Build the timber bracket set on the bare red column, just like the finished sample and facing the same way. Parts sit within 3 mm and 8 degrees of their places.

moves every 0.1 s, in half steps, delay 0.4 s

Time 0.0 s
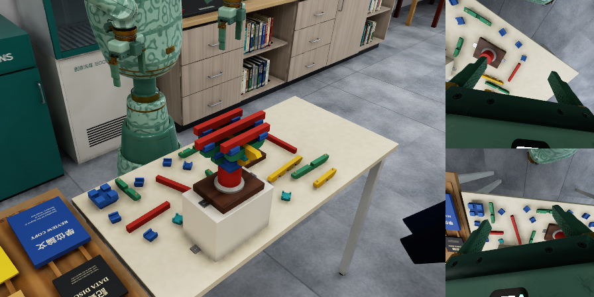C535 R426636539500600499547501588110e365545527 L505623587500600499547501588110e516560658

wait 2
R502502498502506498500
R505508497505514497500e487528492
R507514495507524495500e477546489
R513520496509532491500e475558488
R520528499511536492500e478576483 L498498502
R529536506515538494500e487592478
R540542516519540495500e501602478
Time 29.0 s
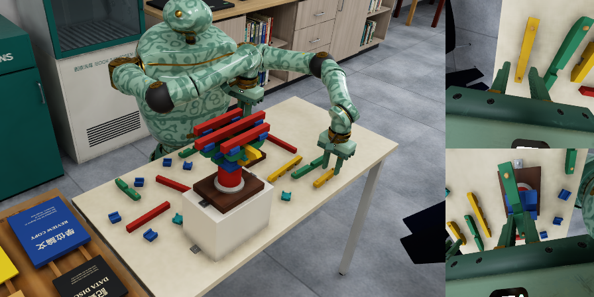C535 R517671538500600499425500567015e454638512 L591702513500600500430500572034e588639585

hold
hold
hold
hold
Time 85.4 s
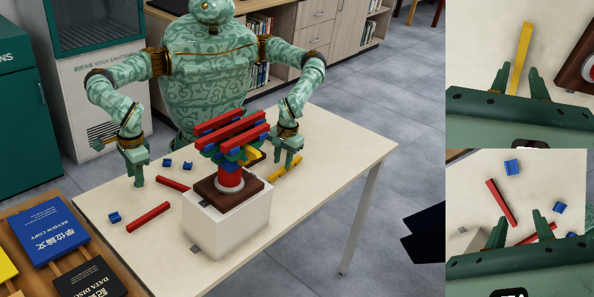C535 R435684469500600500444500583045e403639532 L551701518500600500428500570034e580638584

R489540490498502500500
R498520498
hold
hold
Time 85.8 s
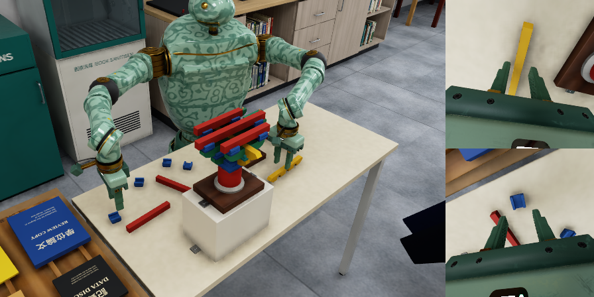C535 R422698460500600501446499584045e407645530 L551701518500600500428500570034e580638584

R502498500
hold
L500508500
L502524500
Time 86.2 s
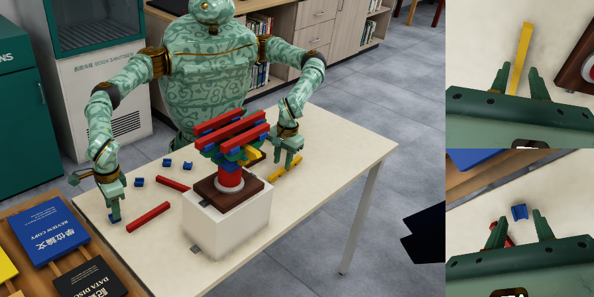C535 R421704459500600500447500585045e407648530 L551701518500600500428500570034e579638584

L502534500
L502532500
L500522500
L500510502
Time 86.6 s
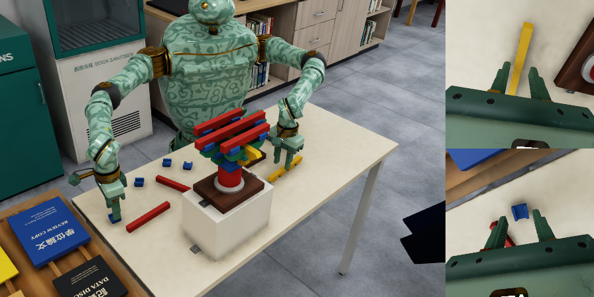C535 R421704459500600500447500585045e408648530 L551702518500600500428500570034e579638584

L500504502
hold
hold
L500498500500500500466
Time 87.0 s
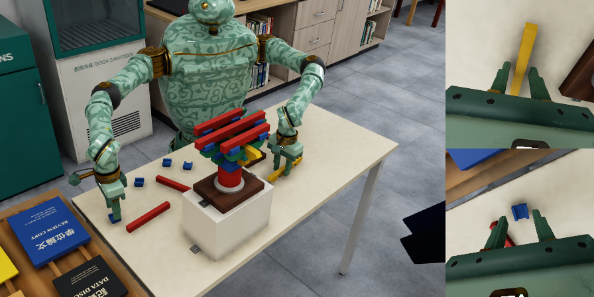C535 R421704459500600500447500585045e408648530 L551709518500600500428500570034e579643584

hold
hold
hold
L500496502
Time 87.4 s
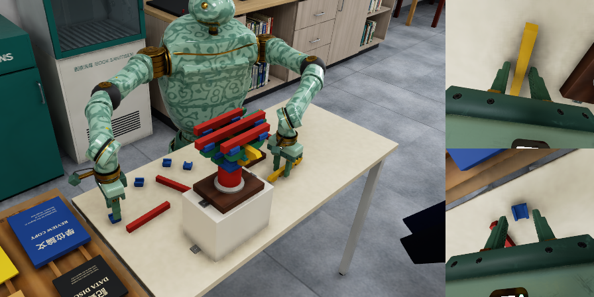C535 R421704459500600500447500585045e408648530 L551710518500600500428500570034e580643584

L500482502
L500462502500498500500
L499442504500488500500
L499430508500480500500
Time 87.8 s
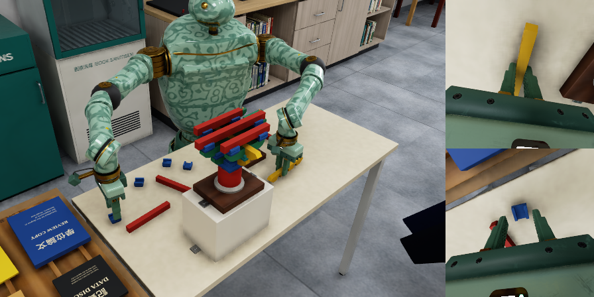C535 R421704459500600500447500585045e408648530 L551709518500600500428500570015e579643584

L498432512500472500500
L498438514500466500500
L495442518500464500500
L495442521500464500500
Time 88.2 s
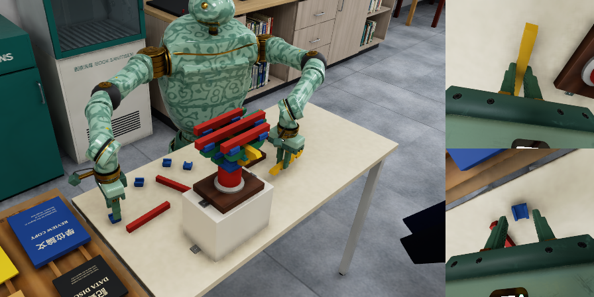C535 R421704459500600500447500585045e408648530 L551700518500600500424500565015e580638584

L495442523500464500500
L494444525502464500500
L492446527502464500500
L488446529500464500500
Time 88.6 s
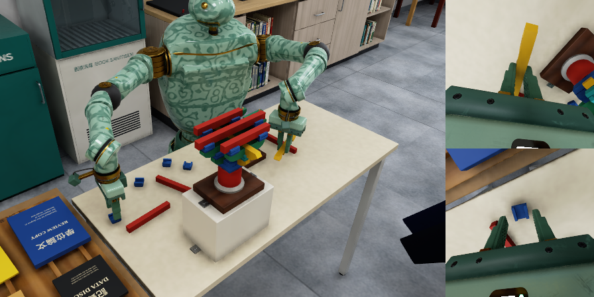C535 R421704459500600500447500585045e408648530 L551687522500600499410500543015e581630587

L483448532500464500500
L481450532500464500500
L477452531500464500500
L471454530502464500500
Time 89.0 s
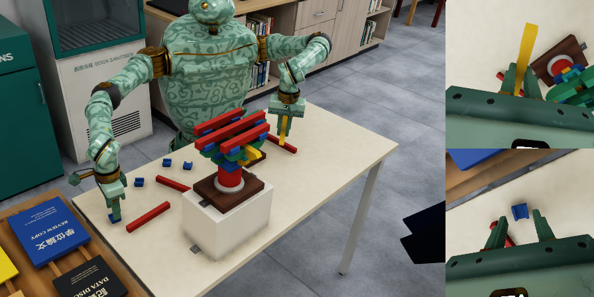C535 R421704459500600500447500585045e408648530 L549674527499600499401500516015e583623591

L464456527502464500500
L458462522500464500500
L451470515500464500500
L446480510500464500500
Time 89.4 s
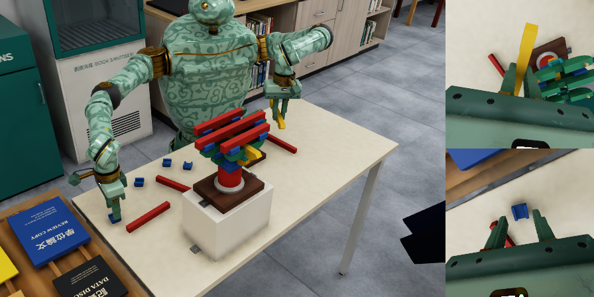C535 R421704459500600500447500585045e408648530 L545664534500600499401499488015e584617595

L443492502500464500500
L442506494500466502500
L449522489500468502500
L459534488500472500500
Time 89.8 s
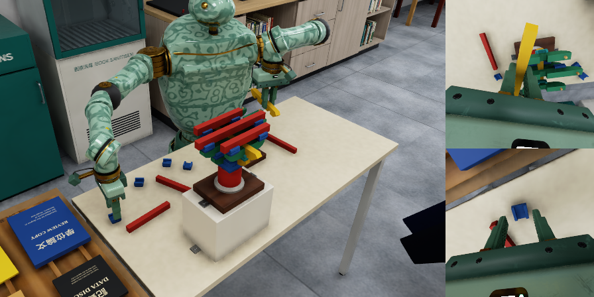C535 R421703459500600500447500585045e408648530 L535656538500600499408500461015e580612595

L475538492500480500500
L486536496498488502500
R500498502 L494522499
L500506500500500500500
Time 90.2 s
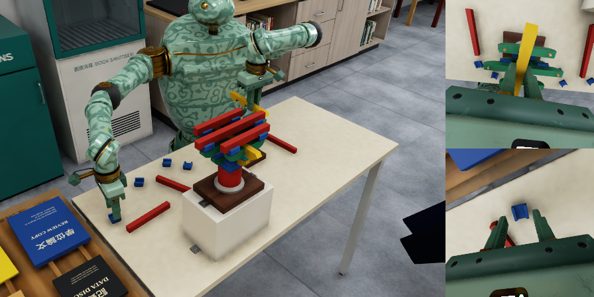C535 R421704459500600500447500585045e408648530 L523659537499600500421499438015e573613590

L500498502
hold
R500502502
R500516502 L502504502
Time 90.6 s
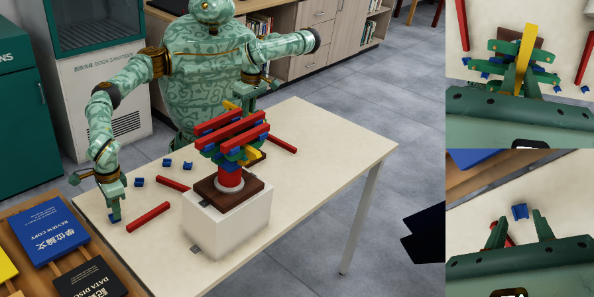C535 R421704459500600500447500584045e408648530 L520666535499600499426499432015e571618587

R499528504500498500500 L502510500
R499532504 L502518500502500500500
R500526502 L500520502
R500516500 L500518502
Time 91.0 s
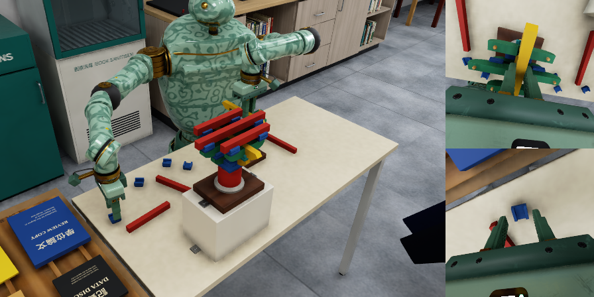C535 R421704459500600500447500585045e407649530 L520666535499600499426499433015e571618587

R500506500 L500514502
L500514502
L500514502
L500508502
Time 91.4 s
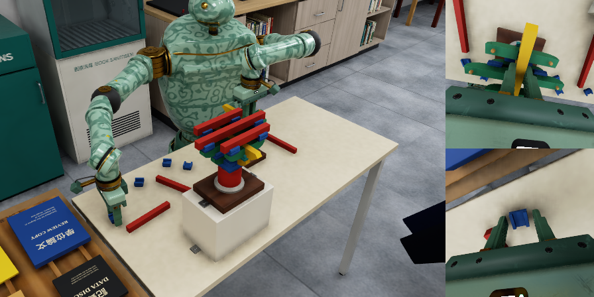C535 R421711459500600500446500584045e407652530 L520670535499600500426500433015e572620586

L500502502
hold
hold
R500498502500500500460 L500498502500500500511
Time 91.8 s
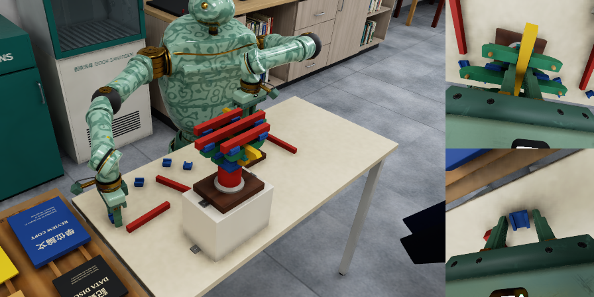C535 R421711459500600500446500584045e407652530 L521673535499600500426500433015e573622586

R500498502500500500460
R500498502500500500471
hold
R500490500 L500488500
R500472500 L500470500
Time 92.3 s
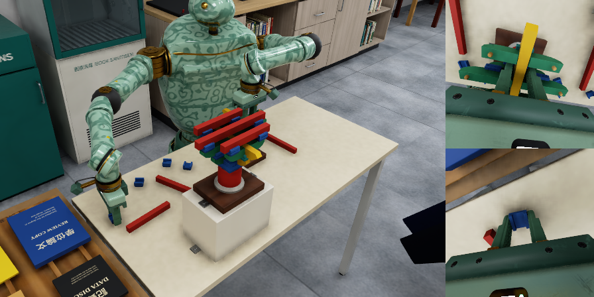C535 R421711459500600500446500584028e407652530 L521673535499600500426500433026e573622586

R501450504 L498454516500502500519
R505432507 L494444540
R516420516500498500500 L491450563498506500500
R530414527 L490466585500510500500
R541416536500496500500 L488486599500510500500
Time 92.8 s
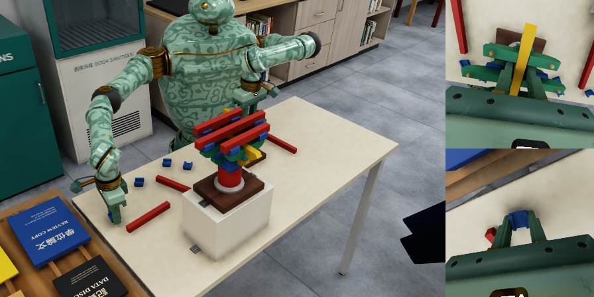C535 R421709459500600500446500584028e407651530 L521670535499600500426500433026e572621586

R550426544500496500500 L487506603500510500500
R557436551500496500500 L488526599502510500500
R565444556502496498500 L489546589502512500500
R568450558502496498500 L489564579502512500500
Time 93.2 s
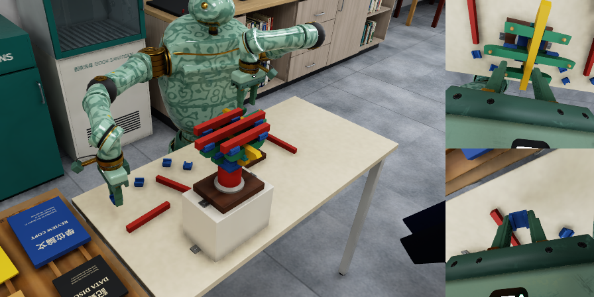C535 R425692462500600500445500583028e404643531 L519660548499600499423499436045e576614592

R570456559502496500500 L491580565502510500500
R572462561500496500500 L493590551502510500500
R574468563500496498500 L494596540502512500500
R576470564502494498500 L496594528500512500500
